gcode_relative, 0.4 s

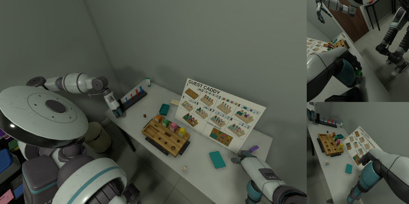R 453 -565 1065, 0 1 -100, 83 56 0, 119, tips 21 -14 152, 30 130 154, 6 130 155. L 449 216 857, 0 0 -100, 14 99 0, 19, tips 21 -36 153, 34 -74 155, 9 -77 154. Camera 221 -454 1634, 45 50 -74, 63 -76 -13

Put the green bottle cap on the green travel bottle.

T2 G91 G1 X23.6 Y-58.4 Z81.1 A0.0 B0.2 C24.5 S3.5
T2 M100 (thumb) 0.7 -4.4 -1.4
T2 M100 (index) 0.2 1.4 -0.6
T2 M100 (middle) -0.3 1.0 -1.1
